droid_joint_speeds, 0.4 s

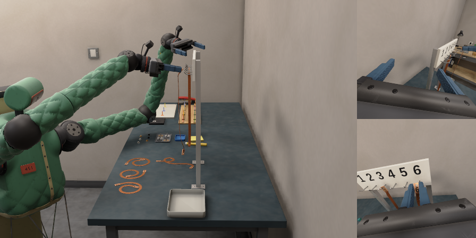R joints 117 7 -72 89 -123 54 56, 722 352 520, 68 71 -19, 72 -69 0, 13. L joints 43 86 21 100 -84 72 -8, 539 708 549, 97 -22 -15, -24 -95 -19, 110. Torso joints 381. Camera 1743 -918 790, -60 75 -28, 78 62 -2

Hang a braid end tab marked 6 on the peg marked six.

[-0.04, -0.02, -0.01, -0.04, 0.00, -0.05, -0.04, 1.00, 0.00, 0.00, 0.00, 0.00, 0.00, 0.00, 0.00, 0.00, 0.000]
